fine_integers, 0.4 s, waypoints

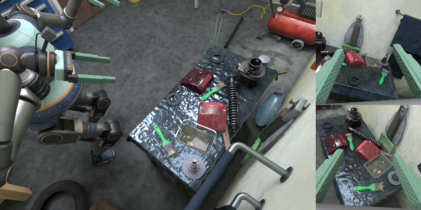R 314 -372 509, 85 -12 -52, -10 -99 6, 80. L 442 82 443, 41 -91 -7, -83 -41 39, 80. Camera 330 -799 905, 13 52 -85, 90 -42 -12
31447,-37197,50869,26479,-913,14832,8000,44164,8215,44276,16646,-6520,11949,8000

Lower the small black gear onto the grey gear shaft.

32243,-37251,50461,26521,-795,14855,8000,44164,8215,44276,16646,-6520,11949,8000
